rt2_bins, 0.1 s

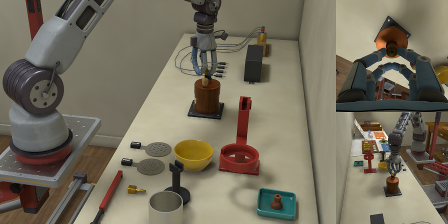R 660 504 985, 0 0 -100, 60 -80 0, 19, tips 19 -17 146, 18 17 146, -18 5 142, -18 -5 142. Camera 855 -997 1619, -19 86 -47, 98 21 0

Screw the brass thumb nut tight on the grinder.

0 128 131 128 128 128 84 248 128 128 128 128 128 128 128 128 128 128 128 128
